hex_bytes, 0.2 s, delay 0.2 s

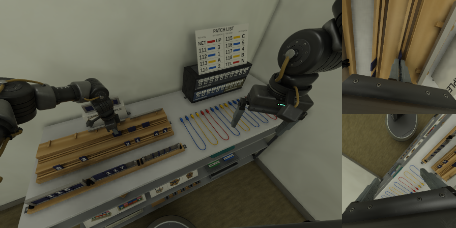R 244 304 236, 0 100 0, -97 0 24, 110. L -310 616 444, 0 100 0, -40 0 92, 4. Camera 709, 0 73 68, 100 0 0

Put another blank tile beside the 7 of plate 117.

8008008008008008000007FD7E5735800800800FFE
